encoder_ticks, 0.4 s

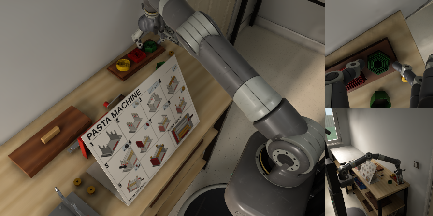R joints 12 66 -39 53 15 74 67, 735 -377 51, 10 -12 -99, -64 -76 3, 68, tips 0 -47 176, 30 118 163, 0 45 178, -30 118 163. Torso joints 753. Base. Camera 199 518 915, 27 -55 -79, -86 -50 5
2180,2797,1606,2647,2221,2888,2806,68,0,-47,176,30,118,163,0,45,178,-30,118,163,753,0,0,2048

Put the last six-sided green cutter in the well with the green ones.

2179,2786,1603,2648,2213,2900,2803,72,0,-49,176,30,124,158,0,46,178,-30,123,159,753,0,0,2048
